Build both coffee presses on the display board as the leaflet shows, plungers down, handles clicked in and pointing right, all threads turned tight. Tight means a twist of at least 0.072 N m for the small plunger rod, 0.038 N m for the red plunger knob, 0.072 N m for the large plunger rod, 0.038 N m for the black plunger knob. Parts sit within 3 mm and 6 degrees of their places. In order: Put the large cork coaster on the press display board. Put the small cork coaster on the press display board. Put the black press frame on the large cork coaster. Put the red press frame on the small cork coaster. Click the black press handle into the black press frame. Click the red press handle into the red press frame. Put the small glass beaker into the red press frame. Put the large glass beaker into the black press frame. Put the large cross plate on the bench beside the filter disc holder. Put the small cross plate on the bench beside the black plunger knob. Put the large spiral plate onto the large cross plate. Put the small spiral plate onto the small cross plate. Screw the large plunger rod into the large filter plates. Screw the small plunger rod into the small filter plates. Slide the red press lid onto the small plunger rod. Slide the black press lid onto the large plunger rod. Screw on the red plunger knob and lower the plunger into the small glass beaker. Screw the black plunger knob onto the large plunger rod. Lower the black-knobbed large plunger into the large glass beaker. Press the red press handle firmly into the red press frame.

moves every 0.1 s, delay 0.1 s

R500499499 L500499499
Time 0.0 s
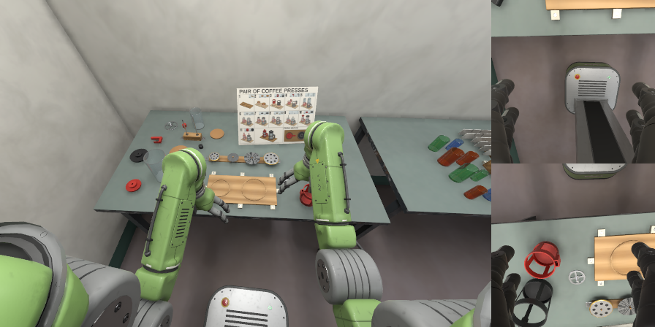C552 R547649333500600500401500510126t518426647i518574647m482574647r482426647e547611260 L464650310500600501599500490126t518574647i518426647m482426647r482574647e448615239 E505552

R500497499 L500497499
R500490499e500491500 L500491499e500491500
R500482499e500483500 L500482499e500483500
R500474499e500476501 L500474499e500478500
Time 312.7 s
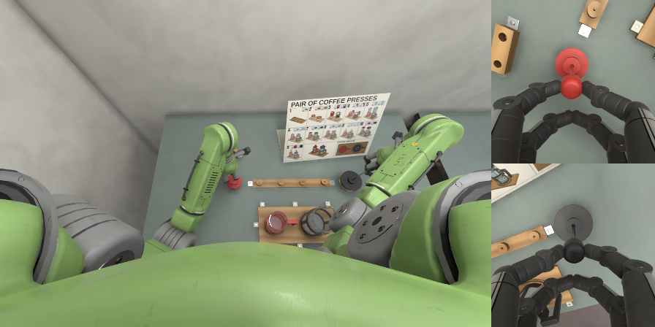C566 R615663310500600500595500469017t519485645i518518646m482504641r482495640e561613256 L481672312500600500538500407017t518514646i518481647m482495642r482504642e449635246 E500566

hold
hold
L499500498
R499501498501500500500 L499501498
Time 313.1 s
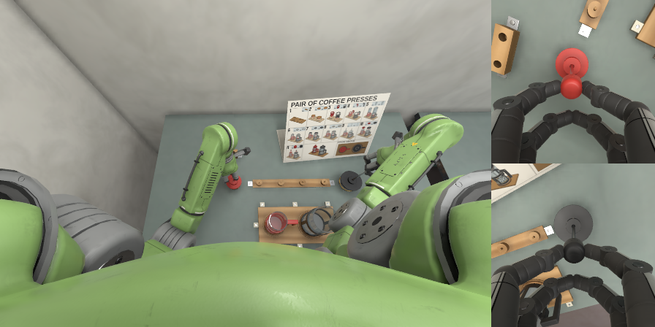C566 R614663310500600500595500469017t519485645i518518646m482504641r482495640e560613256 L480672311500600500538500407017t518514646i518481647m482495642r482504642e449635246 E500566

R499504499 L499504499501500500500
R499506499 L499506499
L499505499
R499501499
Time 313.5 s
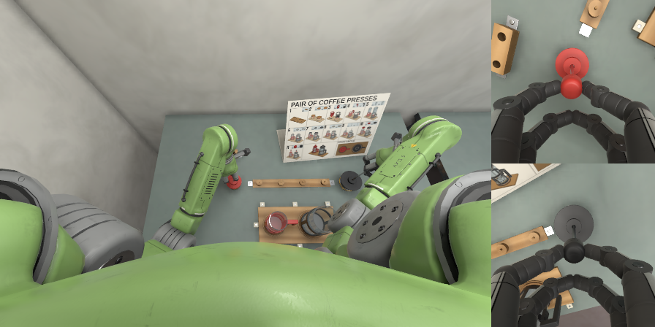C566 R614665310500600500595500469017t519485645i518518646m482504641r482495640e560614256 L480674311500600500538500407017t518514646i518481647m482495642r482504642e449637245 E500566

hold
hold
R499501498 L499502499
R499503499500504500500 L499504499500504500500
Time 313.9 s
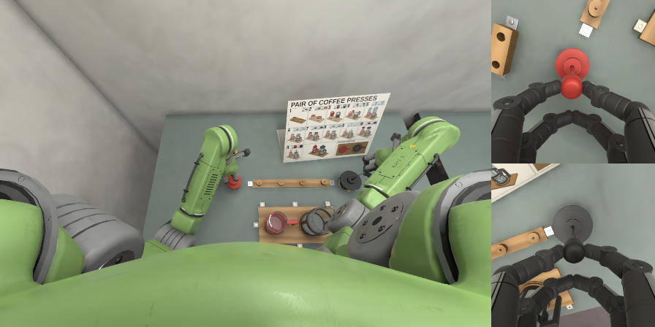C566 R614666310500600500595500469017t519485645i518518646m482504641r482495640e560614256 L480674311500600501538501407017t518514646i518481647m482495642r482504642e449637245 E500566

R497503501500524500500 L498505502500523500500
R494503503500546500500 L497504505499544500500
R493503506499558500500 L498504507499555500500
R494503507499562501500 L500504508500558501500i500550464m500535474
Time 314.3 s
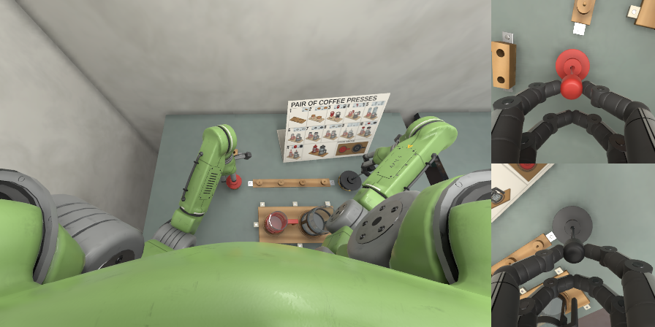C566 R614666311501600501581500441017t519485645i518518646m482504641r482495640e560617256 L480674313501600501508501400017t518514646i518481646m482495642r482504642e449636247 E500566

R496503508499562501500 L501504508500559501500
R498503508500562501500 L503504507500559501500
R501503508500562501500 L505504506500559501500
R502503508500562501500 L506504505500559501500
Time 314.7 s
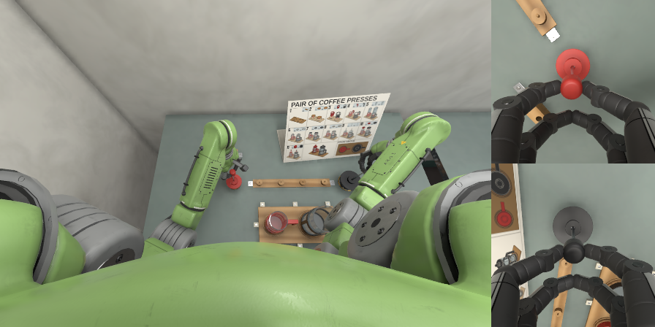C566 R612666314501600500508500400017t518485645i518518646m482504641r482495640e561620259 L481674317501600500433501426017t518514646i518481646m482495642r482504642e450633249 E500566

R504503508500562501500 L507504503500559501500
R506503507499562501500 L508504502500559501500
R507503505499562501500 L508504500500559500500e501491501
R508503503500562500500 L508504498500559500500e501491499
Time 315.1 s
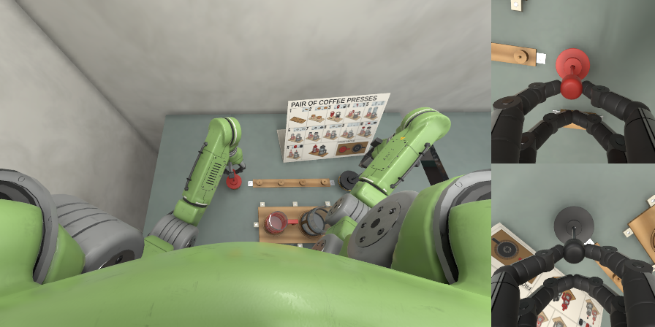C566 R614666317500600500429500429017t518485645i518518646m482504641r482495640e564624262 L484674319501600500400501498017t518514646i518481646m482495642r482504642e452630251 E500566

R509503501500562500500 L508504496500559500500e500491497
R509503499500562500500 L507504494500559500500
R509502497500562500500 L506504493500559500500
R509502494500562500500e503502499 L504504492501559500500e499498496
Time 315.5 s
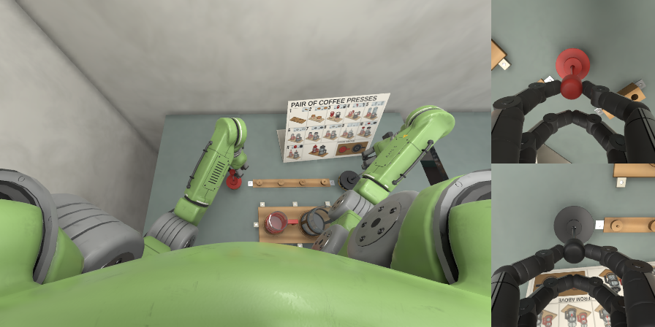C566 R617666319500600499400500508017t518485645i518518646m482504641r482495640e568626265 L487675318500600499431501572017t518514646i518481646m482495642r482504642e452626251 E500566

R508502493500562500500 L503504490501559500500
R506503491500562500500 L501504489500559500500
R504502490500562499500 L499504489500558500500
R502502489500562499500 L497504490499559499500
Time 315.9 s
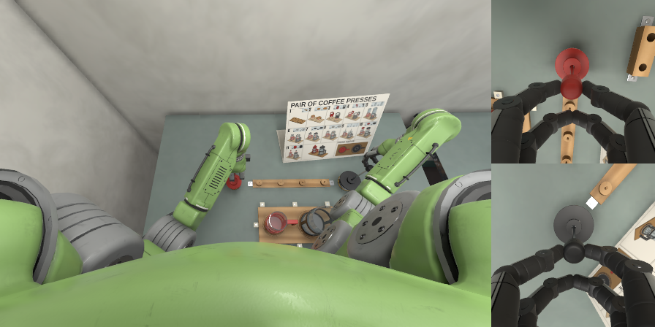C566 R620667316499600500441499581017t518485645i518518646m482504641r482495640e569628265 L489675314499600500506500600017t518514646i518481646m482495642r482504642e451625249 E500566

R500503489499562500500 L496504491499559499500
R499503489499562500500 L494504491499559500500
R497502490499562500500 L492504492500559500500
R494502491499562500500 L491504494500559500500
